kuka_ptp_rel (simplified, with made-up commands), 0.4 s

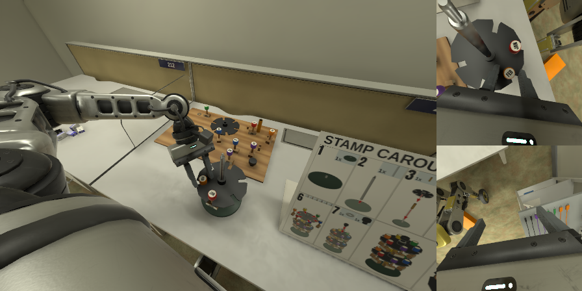R joints 105 33 64 108 72 102 34, 57 -572 282, 0 0 -100, 0 -100 0, 110. L joints 66 76 -77 128 -74 73 -69, 285 203 113, -20 -44 -88, -90 43 0, 40. Torso joints 351. Base. Head 31 45. Camera 110 43 477, 61 37 -70, 52 -85 0

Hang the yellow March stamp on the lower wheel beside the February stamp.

L: PTP_REL {A1 2.51, A2 2.08, A3 2.75, A4 -1.47, A5 4.22, A6 3.51, A7 -0.33}
